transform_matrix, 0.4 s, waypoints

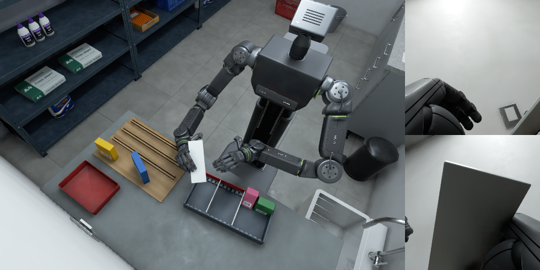R 589 -130 248, 48 86 -16, 52 -13 84, 0, tips 8 31 104, 18 41 104, 3 45 106, -11 43 104, -23 40 92. L 537 -64 267, 78 -55 -30, -42 -10 -90, 22, tips 13 -22 105, 18 -57 106, 3 -57 106, -10 -57 102, -23 -59 92. Base. Camera 968 83 1121, -50 -25 -83, -53 84 6
right matrix: -0.701 0.524 0.484 0.589 0.493 -0.135 0.860 -0.130 0.516 0.841 -0.164 0.248; gripper: 0.000; thumb: 0.008 0.031 0.104; index: 0.018 0.041 0.104; middle: 0.003 0.045 0.106; ring: -0.011 0.043 0.104; little: -0.023 0.040 0.092
left matrix: -0.464 -0.422 0.779 0.537 -0.829 -0.103 -0.550 -0.064 0.312 -0.901 -0.302 0.267; gripper: 0.022; thumb: 0.013 -0.022 0.105; index: 0.018 -0.057 0.106; middle: 0.003 -0.057 0.106; ring: -0.010 -0.057 0.102; little: -0.023 -0.059 0.092
base: 0.000 0.000 0.000

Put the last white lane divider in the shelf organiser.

right matrix: -0.698 0.526 0.486 0.589 0.491 -0.141 0.859 -0.129 0.520 0.839 -0.160 0.247; thumb: 0.010 0.039 0.102; index: 0.018 0.039 0.104; middle: 0.003 0.041 0.104; ring: -0.011 0.042 0.103
left matrix: -0.470 -0.409 0.782 0.535 -0.823 -0.117 -0.556 -0.071 0.318 -0.905 -0.282 0.266
